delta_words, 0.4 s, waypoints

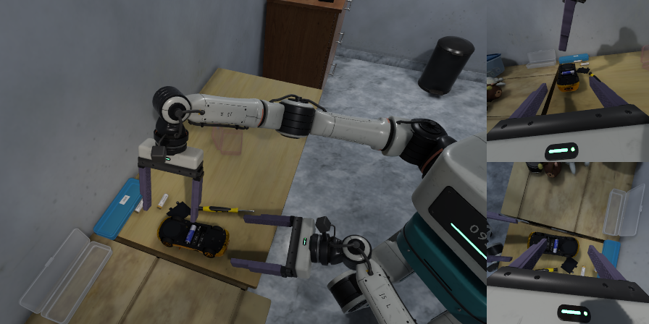R -166 633 402, -12 94 -32, -97 -3 25, 106. L 4 703 360, -94 25 24, 25 0 97, 108. Camera 778, 1 75 66, 100 -1 0

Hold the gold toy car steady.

R down 20 L down 19 tipaway 0
